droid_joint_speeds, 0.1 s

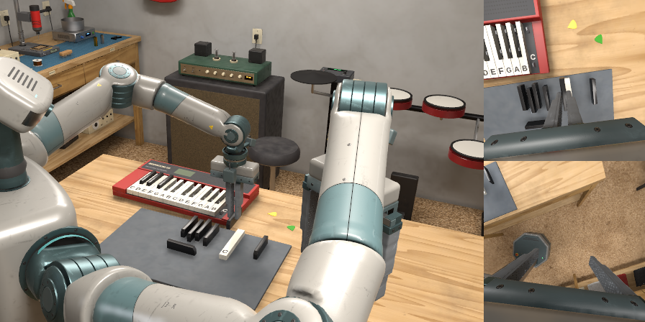R joints 165 72 -128 110 -58 115 -142, 387 -481 1272, 0 0 -100, 0 -100 0, 128. L joints 105 24 -117 86 -74 71 84, 676 140 957, 1 0 -100, 47 -88 0, 11. Torso joints 710. Base. Camera -163 -900 1776, 57 69 -44, 78 -63 2

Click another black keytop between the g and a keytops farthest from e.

[0.00, 0.02, 0.00, 0.00, -0.01, 0.00, -0.01, 0.00, 0.05, 0.35, -0.12, -0.04, 0.03, 0.06, -0.48, 1.00, 0.004, 0.000, 0.000, 0.00]
